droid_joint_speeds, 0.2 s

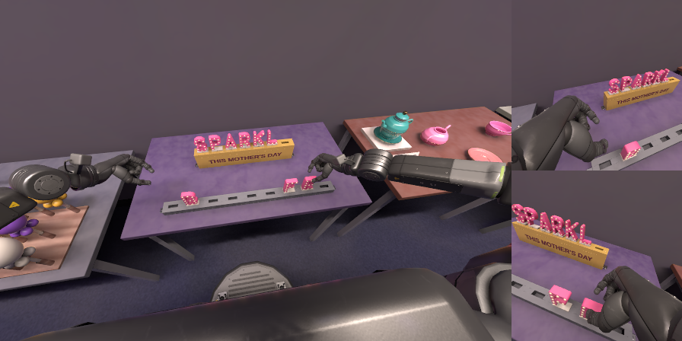R joints 86 77 -117 113 -127 20 -113, 423 -287 873, 0 42 -91, 100 0 0, 18, tips 15 24 124, 15 70 125, 7 44 74, -10 40 66, -21 39 59. L joints 36 79 -48 111 -92 33 -145, 443 290 954, 1 -57 -82, -100 0 -1, 19, tips 15 -23 124, 15 -71 126, 7 -44 74, -10 -40 66, -22 -39 59. Torso joints 329. Base. Head -8 52. Camera 73 -11 1413, 60 -9 -80, -15 -99 0

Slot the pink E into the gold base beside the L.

[-0.21, -0.07, 0.05, -0.11, -0.24, -0.13, 0.19, 0.85, -0.001, 0.013, 0.000, 0.000, -0.015, 0.000, 0.000, 0.000, 0.000, 0.000, 0.000, 0.000, 0.000, 0.000, 0.000, 0.00, 0.00, 0.00, 0.00, 0.00, 0.00, 0.00, 0.81, 0.000, 0.000, 0.000, 0.000, 0.000, 0.000, 0.000, 0.000, 0.000, 0.000, 0.000, 0.000, 0.000, 0.000, 0.000, 0.000, 0.000, 0.000, 0.00, 0.00, 0.00]
